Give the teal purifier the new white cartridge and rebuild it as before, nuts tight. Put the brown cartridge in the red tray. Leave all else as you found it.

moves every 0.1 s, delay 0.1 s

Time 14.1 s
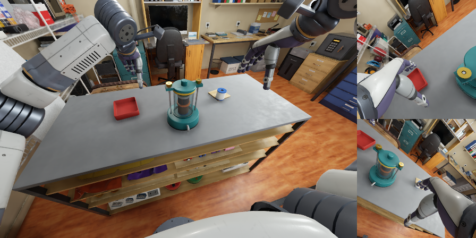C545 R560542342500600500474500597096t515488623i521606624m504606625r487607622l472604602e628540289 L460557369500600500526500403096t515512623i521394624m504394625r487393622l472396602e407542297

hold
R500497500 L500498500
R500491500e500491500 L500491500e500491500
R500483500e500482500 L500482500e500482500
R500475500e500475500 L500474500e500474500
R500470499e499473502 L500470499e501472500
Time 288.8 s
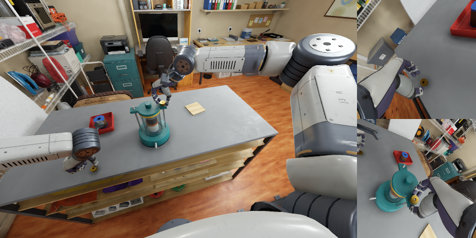C545 R482582363500600500407500536032t516523624i524570625m506570625r490540566l479539560e581531328 L402626308500600499600500500037t515479625i523427625m506427625r490460566l479461560e370543261

R500501501500451500500
R499500501500447500500
R499501500500443500500e457521514
R499500500500440500500
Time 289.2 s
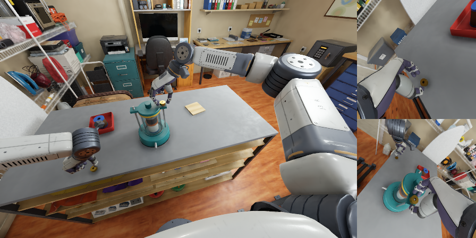C545 R482582364500600500404500472032t516523624i524570625m506570625r490540566l479539560e571541333 L402626308500600499600500500037t515479625i523427625m506427625r490460566l479461560e370543261

R499501500500438500500
R499500500500439500500e431503503
R499500500500451499500
R500499500501464499500
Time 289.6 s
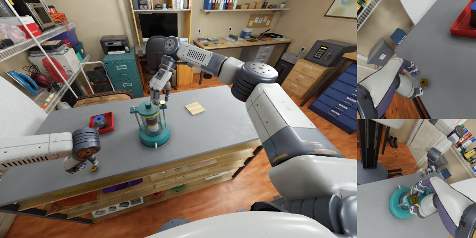C545 R481583363499600499452499412032t516523624i524570625m506570625r490540566l479539560e548543335 L402626308500600499600500500037t515479625i523427625m506427625r490460566l479461560e370543261

R501500500501473499500
R501500500501476499500e471494495
R500501500501477499500e472484493
R499500501501483499500e478482493
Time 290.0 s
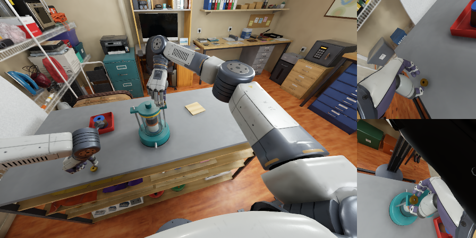C545 R481583363500600499487499401032t516523624i524570625m506570625r490540566l479539560e536540333 L402626308500600499600500500037t515479625i523427625m506427625r490460566l479461560e370543261

hold
hold
hold
hold
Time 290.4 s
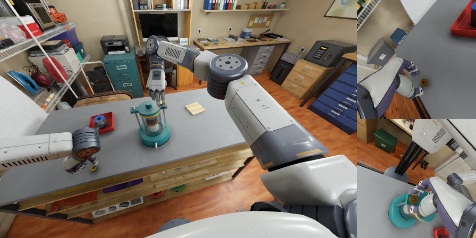C545 R481583364500600500498500400032t516523624i524570625m506570625r490540566l479539560e533538332 L402626308500600499600500500037t515479625i523427625m506427625r490460566l479461560e370543261

R500500500
Rt499502500i499497500m500496500 Lt500498500i501502500m500502500
Rt499503500i499496500m500495500 L500508500501500500500t501494499i500502500l500500499
Ri500496500m500495500 L501518501t500498500i500502500m500502500l500501500
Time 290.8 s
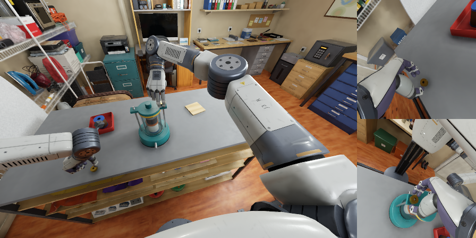C545 R481583364500600500498500400030t515524624i524569625m506568625r490540566l479539560e533538332 L402626308500600500600500500035t515478625i524428625m506428625r490460566l479461560e370544261

R500501500500501500500t500503500i500496500m500495500 L501524500i500501500
R500502500t500503500i500496500m500495500 L500524500
R500501500500502500500i500496501m500499500 L500517500
R500501500500503500500t500501500i500499500m500498499
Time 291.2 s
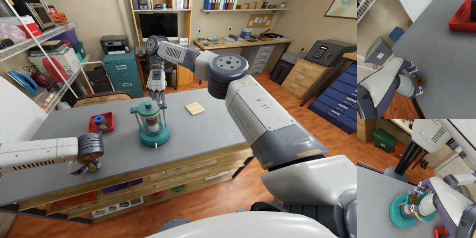C545 R481583364500600500497500400022t515527624i524564625m506564626r490540566l479539560e534538332 L402635308500600500600500500032t515477625i524430625m506430625r490460566l479461560e371548263

R500501500500505500500t501511497i499495498m500493497r500500498l500500499
R500501500500508500500t502521493i498491496m499488495r500500497l500500497
R501500501500523500500t502518494i499492497m499490496e526497504
R501500501500543500500t502518495i499492498m499490496r500500497
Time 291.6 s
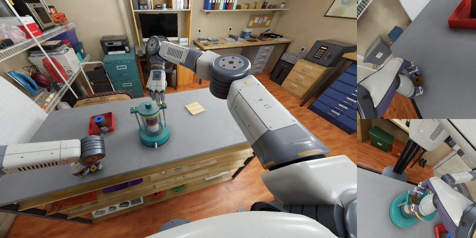C545 R481583363500600500488500401019t515529623i523563625m506563625r490540564l479540558e538538333 L402636308500600500600500500032t515477625i524430625m506430625r490460566l479461560e371549263

R501500500500557501500r500500497l501501498e568491504
R501500500500562501500t502520494i498490497m500489496l501501498
R501500500500562501500t502522492i498489496m500487495r500500497l501501498e568483492
R501500500500562501500t503525491i498488496m500486494l500500498
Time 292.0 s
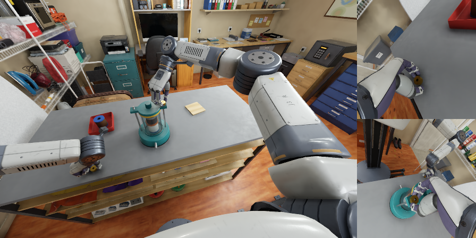C545 R481583364501600500426501433019t515530624i524563625m506563625r490540561l479540555e563534333 L402636308500600500600500500032t515477625i524430625m506430625r490460566l479461560e371549263

R501500500500560501500r500501497l500500498e549470482
R501500499500557501500l500500498
R500500499500554500500r500501498l500501498
R500500499500549500500e499446476
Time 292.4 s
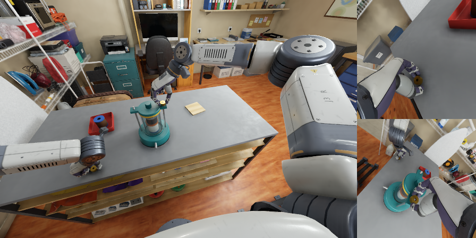C545 R482583363500600500400500504018t514530624i524562625m507563625r490541558l479541553e577521326 L402636308500600500600500500032t515477625i524430625m506430625r490460566l479461560e371549263

R499501499500546500500r500501498
R500501498501542500500e462432466
R500500498501538500500
R500500499500535499500t505525491m498485494r499501499l500500499e452452468
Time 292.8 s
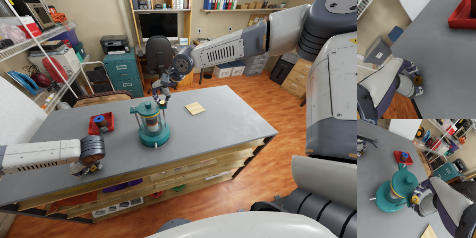C545 R481583363499600500419500559018t513530624i524562625m507563625r490542556l478541552e566497314 L402636308500600500600500500032t515477625i524430625m506430625r490460566l479461560e371549263

R500500499500535499500e460470477
R501501499500538499500e467484486
R500501499501542499500e473494494
R500501499500548499500e476504505
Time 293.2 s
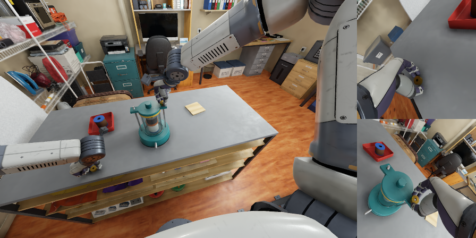C545 R482583363499600499455500589018t514530624i524562625m505563625r490542556l478541551e553489308 L402636308500600500600500500032t515477625i524430625m506430625r490460566l479461560e371549263

R499501500500554499500e477516516
R499500500500559499500e475528524
R499500500500562499500e473539530
R499500499500554499500e476540528
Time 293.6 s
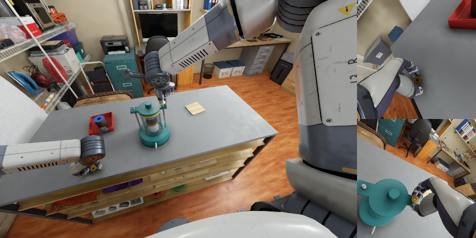C545 R481583363499600500524501597017t514530624i524563625m505563625r490542556l478541551e545498316 L402636308500600500600500500032t515477625i524430625m506430625r490460566l479461560e371549263

R499500499500533499500
R500500499500513499500
R500500499
hold
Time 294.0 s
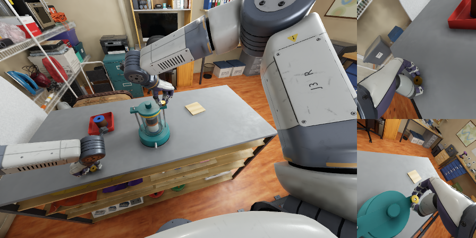C545 R482583363499600500560500580017t514530624i524563625m505562625r490542556l478541551e541505320 L402636308500600500600500500032t515477625i524430625m506430625r490460566l479461560e371549263

Rt504521493i498489496m501489495r500501500 Lt500496500i500504500m500503500
Rt502509497i499495498m500495498e501504503 Lt500494500i500505500m500505500
Rt500499500i500501500m500501500r500499500e503507505 L500500500500501500500i500505500
Rt500497500i500503500m499502500r500499500 Lt500494500i500505500m500505500
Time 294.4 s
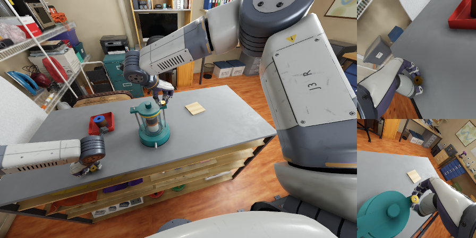C545 R481583363500600500560500580018t514530624i524563625m505563625r490543556l478541551e541506321 L402636308500600500600500500025t515473625i524433625m506433625r490460566l479461560e371549263

R500499500t500495500i500504500m500504500e504508506 L500500500500500500500t500495500i500505500m500505500
R500493500t501486500i500514500m500515499r500499504l500499503e507508506 Lt500499500i500501500m500501500
R501484500t501486501i500517500m501518499e510507506 Lt501490497i499504499m500504498r500500499l500499499
R510479501500496500500t501490501i499512500m501512500r500499507l501498506e520499502 Lt502479493i498509497m500508496r500500497l500500498
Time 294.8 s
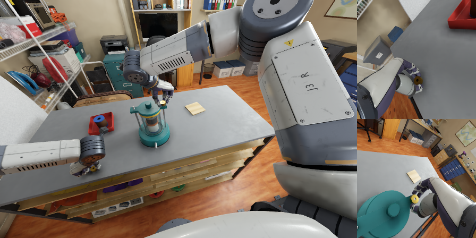C545 R481581363500600500560500580037t515521624i524572625m505572625r490541558l478541552e544508323 L402636308500600500600500500021t515472625i524436626m506435626r490460566l479461560e371549263

R521480501500491500500i499504500m501504500l501500504 Lt503471488i498514495m499513494l501500497
R534487502500485500500m501499500r500499504l501500502 Lr500500497l501500497
R542495503500482500500i500499500r500500502l500500502 Lt502474490i498514495m499514494r500500497
R546501503500480500500i500499500r500500502 Lt501482494i498511497m500511496l501500497
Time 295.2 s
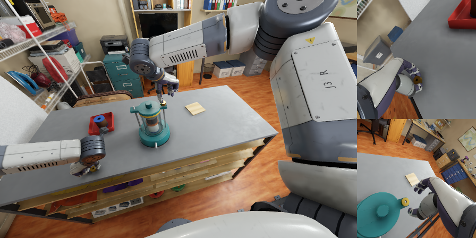C545 R490575364500600500549500587051t515514625i524580625m506580625r490540564l479540557e560507322 L402636308500600500600500500017t515468624i524437625m505435625r490460562l479461557e371549263

R546504503500480500500r500500502e561504490 L500499500r500500497l500500498
R545503502500480500500l500500502 L500492500t502481494l500500498
R544503502500480500500 L500482500i499510497r500499497l500500498e499489497
R545503502500480500500l501500501 L505470505e501482500
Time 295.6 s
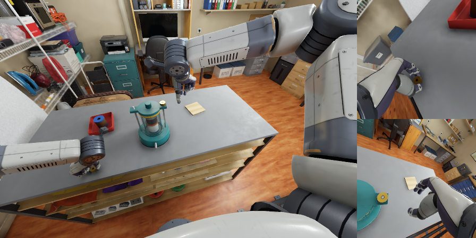C545 R508576365500600500524500597051t515514625i524579625m506580625r490540566l478539559e584509318 L402634308501600500600499500018t515469624i524437626m506435625r491460559l479461554e370547262

R545504503500480500500 L511461512
R546504503500480500500 L520457520r499499498l500499499
R545503503500480500500 L524456525t503477492i498511496m500512495
R545504503500480500500 L527457528t503474491i498512496m500513495r499499499e519478523
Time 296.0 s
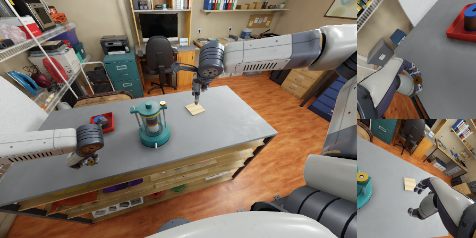C545 R525578366500600500497500600051t515514625i524579625m506580625r490540566l479540559e605519309 L407620313500600500600500500018t515469624i524438625m506436625r490459557l479460552e374540267

R545504503500480500500e546537470 L527457529t504472489i497513495m500514494r500498499l500499499e523477524
R545503503500480500500e541538469 L528457529e526472524
R543503502500481500500 L528457529l500499499e530466522
R535502502500484500500 L528457529l500499499e534459519
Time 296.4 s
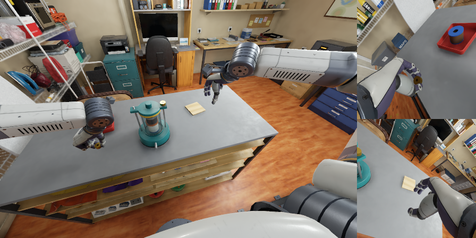C545 R542579367500600500471500596051t515514625i524579625m506580625r490540566l479540559e621532297 L418603324500600500600500500017t515469624i523438625m507436625r490457556l478459551e383529275

R526502501500488500500 L528458529e536461517
R515501501500493500500 L528458529e539462515
L528458529e538468513
L529461531e540473514
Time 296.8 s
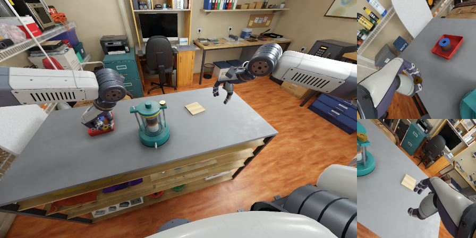C545 R551579367499600500458500591051t515514625i524579625m506580625r490540566l479540559e626537292 L428587335500600500600500500017t515469624i523438625m507435625r490457556l478458551e398515282

L532466533e545477515
L534474536e547486519
L536482537e546497521
L531490532
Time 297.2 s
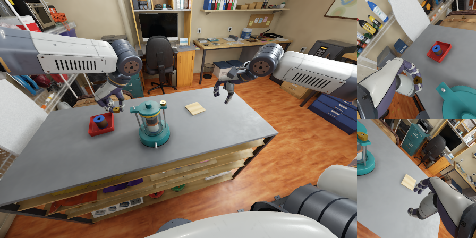C545 R551579367500600500458500591051t515514625i524579625m506580625r490540566l479540559e626537292 L441575348500600500600500500017t515469624i523438625m507435625r490457556l478458550e415509288

L524496525
L513499514
hold
hold
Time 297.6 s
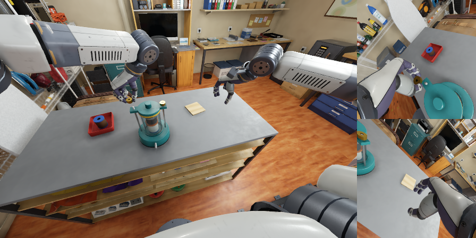C545 R551580367500600500458500591051t515514625i524579625m506580625r490540566l479540559e625537292 L449573356500600500600500500017t515469624i523438625m507435625r490457556l478458550e423511293

hold
hold
hold
hold
hold
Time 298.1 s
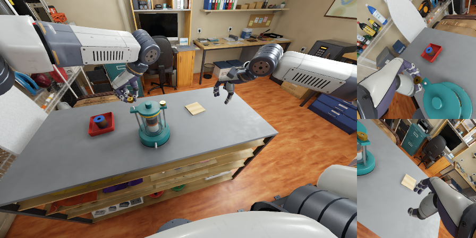C545 R551580367500600500458500591051t515514625i524579625m506580625r490540566l479540559e626537292 L449573356500600500600500500017t515469624i523438625m507435625r490457556l478458550e423511293

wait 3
R501500500
hold
hold
Lt505472489m499515493
hold
hold
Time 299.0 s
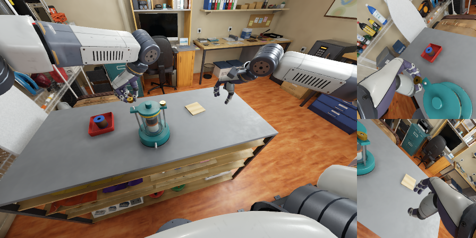C545 R551580367500600500458500591051t515514625i524579625m506580625r490540566l479540559e626537292 L449573356500600500600500500017t515469624i523438625m507436625r490457556l478458550e423511293

L501508501
L501516502
L501522502
R500500501 L500521501
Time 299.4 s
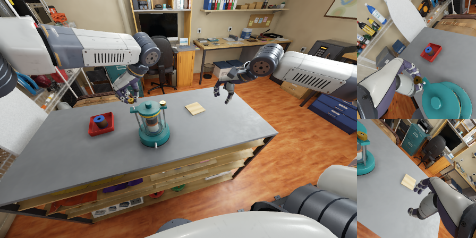C545 R551579367500600500458500591051t515514625i524579625m506580625r490540566l479540559e626537292 L449577357501600500600499500017t516469624i523437625m507436625r490457556l478458550e423514294

L500516500t503479493i499509497m499511496
L500511500t502480493
L500506500m499510496
hold
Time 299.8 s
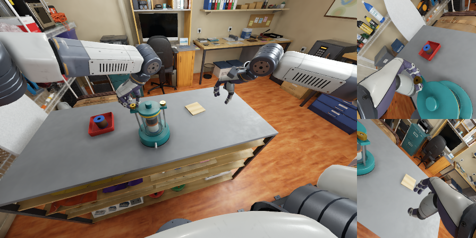C545 R551579368500600500458500591051t515514625i524579625m506580625r490540566l479540559e626537292 L449582357500600500600500500018t516469624i524438625m506436625r490457556l478458550e423516295

Lt502478492i498510497m499512495
Lt503475490i498512496m499513494
Lt503472489i498513496m499514494
L500502500500503500500m500514494
L500501499500509500500t503473489e497495497
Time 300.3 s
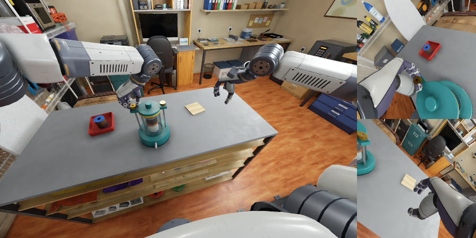C545 R551579368500600500458500591051t515514625i524579625m506580625r490540566l479540559e626537292 L449582357500600501600500499017t516469624i524438625m505436625r490457556l478458550e422516295

L500501499500518500500
L499502499500527500500
L499502499500537500500
L499502499499548500500e465492480
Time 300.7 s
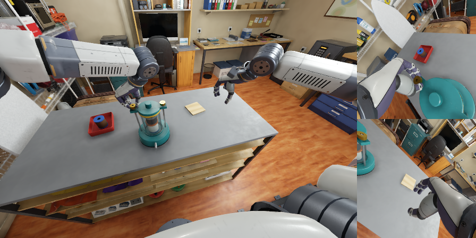C545 R551579368499600500458500591051t515514625i524579625m506580625r490540566l479540559e625537292 L449582356500600501595500468017t517469624i524437625m506436625r490457556l478458550e416513291

L499502500499554500500t501473489i498513495
L499502500500557500500e454500474
L499502500500557500500
L499502500500558500500
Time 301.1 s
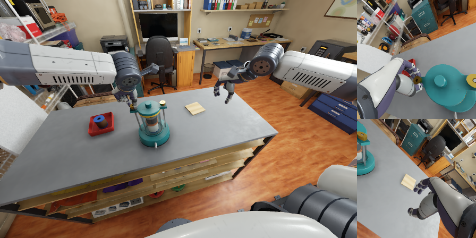C545 R551579368499600500458500591051t515514625i524579625m506580625r490540566l479540559e626537293 L449583356500600500550500413017t517469624i524438625m506436625r490457556l478458550e400513282

L498502500500556500500e457519475
L498502500500554499500
L498502500500551499500
L498502501500548499500t500473489
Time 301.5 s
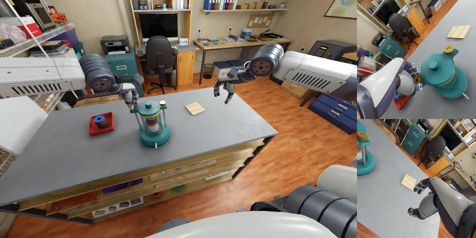C545 R551580368499600500458500591051t515514625i524579625m506580625r490540566l479540559e626537292 L449583356500600499482499402017t517469624i524438625m506436625r490457556l478458550e386521275

L499502501501546500500
L499502502501547500500
L498502502500548499500
L498502502500549499500
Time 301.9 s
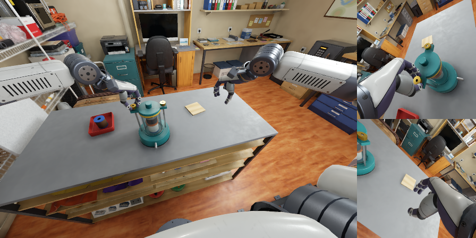C545 R551579368500600500458500591051t515514625i524579625m506580625r490540566l479540559e626537293 L449583356499600500429499430017t516469624i524438625m506436625r490457556l478458550e382533276

L499502503500552499500
L499502503500555500500
L500502503500557500500e536516535
L500502503500558500500
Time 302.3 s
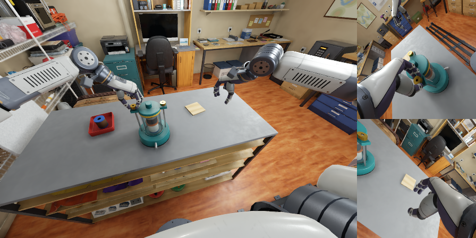C545 R551579368500600500458500591051t515514625i524579625m506580625r490540566l479540559e626537293 L449583356499600500400499491017t516469624i524438625m506436625r490457556l478458550e390543286

L500502503500558499500
L501502503499553499500e556501534
L501502502499543500500
L502501502500533501500
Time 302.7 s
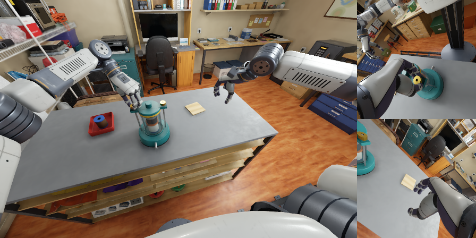C545 R551579368500600500458500591051t515514625i524579625m506580625r490540566l479540559e626537293 L449582356500600500417500556017t516469624i524438625m506436625r490457556l478458550e408543298

L502501502500528500500
L502502502500526500500e533490511
L502502502499518500500
hold
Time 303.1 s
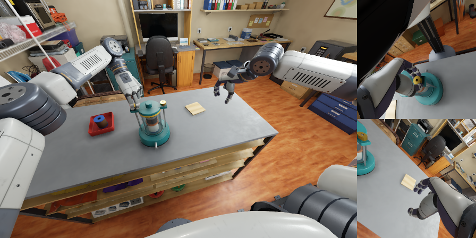C545 R551579368500600500458500591051t515514625i524579625m506580625r490540566l479540559e626537293 L449582357500600500440500580017t516469624i524438625m506436625r490457556l478458550e419541302

Lt499473489m500513495
hold
hold
L502499501500499500500t499485495i499507498m499508497
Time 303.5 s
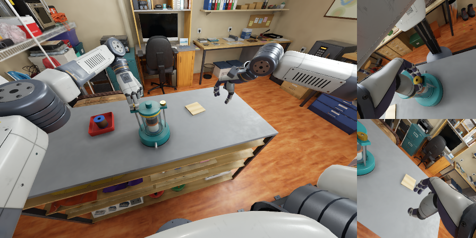C545 R551579368500600500458500591051t515514625i524579625m506580625r490540566l479540559e626537293 L449582357500600500441500581017t516469624i524438625m507436625r490457556l478458550e421541302

L502497501500498500500t500499500i500501500m499501500
L501497501500496500500t501502500i500498500m500498500
L501497501500491500500t501504500i500496500m500497500e491495496
L501498501501473500500t500507500i499494500m500494500r500501502l500501501
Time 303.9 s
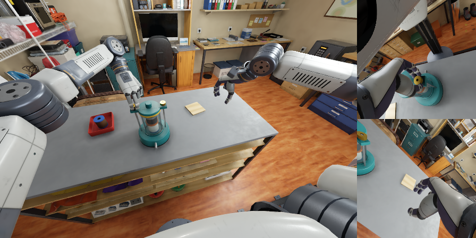C545 R551579367500600500458500591051t515514625i524579625m506580625r490540566l479540559e626537292 L449582356500600499436500577022t516471624i525435625m506434625r490457556l478458550e419540301

L500499500501455500500i499493500m500494500r500502504l500501503
L498499499500443500500t499504500i499495500m500497500r500503505l501502506e436495467
L498499498500439499500t499501500i500499500r500501506l500500504
L500499498500439499500i500501500m500501500l500500502e446487460
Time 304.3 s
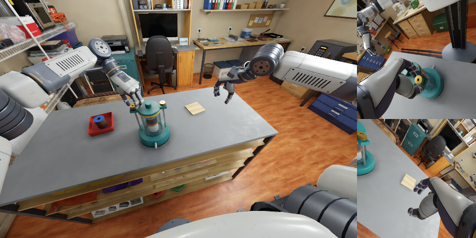C545 R551579367500600500458500591051t515514625i524579625m506580625r490540566l479540559e626537292 L449582357499600500403499522033t516477624i524429625m506429625r490460561l478460555e398538291

L501499499501439499500r500500504l500500502
L501499499501442499500e467473462
L501499499501444499500r500500502
L501500499501449499500r500500502l500500502
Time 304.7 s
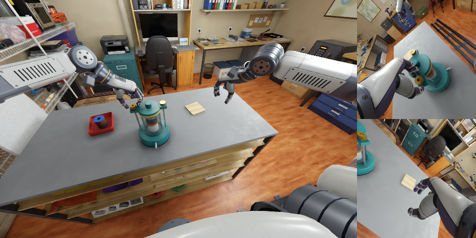C545 R551579368499600500458500591051t515514625i524579625m506580625r490540566l479540559e626537292 L449582356499600499414499448032t515477624i524430625m506429625r490460565l478460557e385529277

L501499500501453499500e507451481
L501500500500456500500
L501499500500457500500l501501501
L501500500500458500500
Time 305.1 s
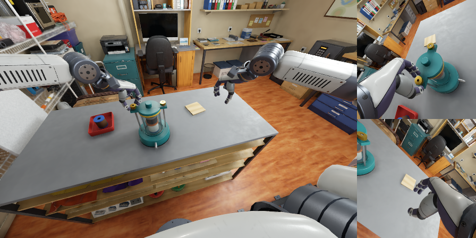C545 R551579368500600500458500591051t515514625i524579625m506580625r490540566l479540559e626537292 L449582356500600500458500409032t515477624i524430625m506429625r490460566l478460559e390510272

L500499500500456500500e534464502
L500500500500452500500e525485511
L501500501500448500500e520502519
L501501501500443500500
